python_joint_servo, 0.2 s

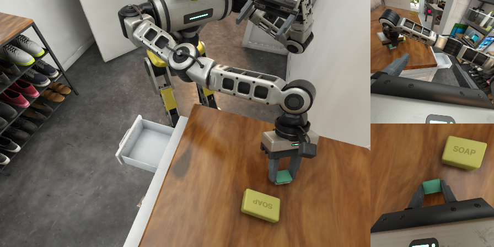R joints 91 -9 -60 24 -138 83 46, 691 -65 925, 46 -15 -88, -30 -95 0, 41. L joints 61 33 -14 135 -95 83 19, 352 54 1112, 40 -86 -33, -91 -42 0, 110. Torso joints 285. Camera 748 -370 1422, -51 25 -82, 44 90 0
right.servo_j([1.590, -0.150, -1.052, 0.419, -2.406, 1.447, 0.804])
right.gripper.move(0.041)
left.servo_j([1.065, 0.570, -0.248, 2.353, -1.651, 1.440, 0.327])
left.gripper.move(0.110)
torso.move(0.285)

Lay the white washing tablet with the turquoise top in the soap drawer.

right.servo_j([1.629, -0.162, -1.045, 0.387, -2.394, 1.462, 0.784])
right.gripper.move(0.033)
